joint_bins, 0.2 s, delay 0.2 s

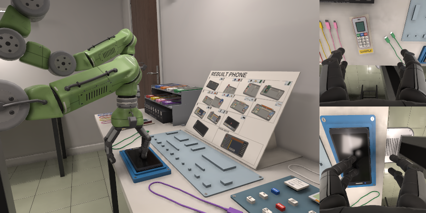R joints -22 -36 48 93 129 139 -31, 319 -94 39, -6 1 -100, -100 0 6, 77, tips 19 -46 146, 18 47 147, -18 47 147, -18 -47 145. L joints 15 -31 85 61 66 -155 141, 429 289 174, 0 0 -100, 0 -100 0, 126, tips 18 74 147, 18 -74 147, -18 -74 147, -18 74 147. Torso joints 733. Base. Camera 207 -693 303, 34 92 -19, 93 -36 -5

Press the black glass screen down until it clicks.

127 124 131 133 125 130 129 166 128 127 128 128 128 128 128 128 128 128 127 129 128 128 128 128 128 128 128 255 128 128 128 128 128 128 128 128 128 128 128 128 128 128 128 128
